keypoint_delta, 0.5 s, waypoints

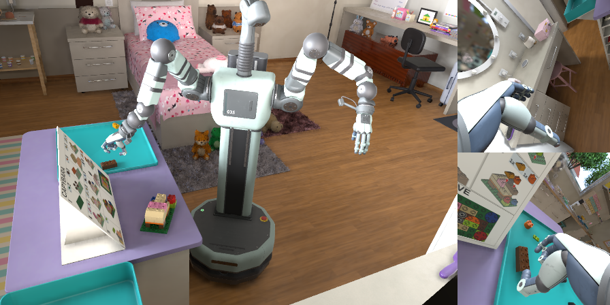R -426 826 1247, -3 100 0, -99 -3 17, 25, tips 13 14 90, 14 65 91, 6 37 62, -8 34 55. L 517 648 1132, 0 100 0, 14 0 99, 81, tips 13 10 103, 18 -89 104, 3 -90 105, -11 -90 102. Base. Camera 1688, 3 53 85, 100 -6 0

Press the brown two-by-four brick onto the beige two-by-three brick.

R462539522504500496497500505t500500500i500500500m500500500r500500499 L499500500 B500500500
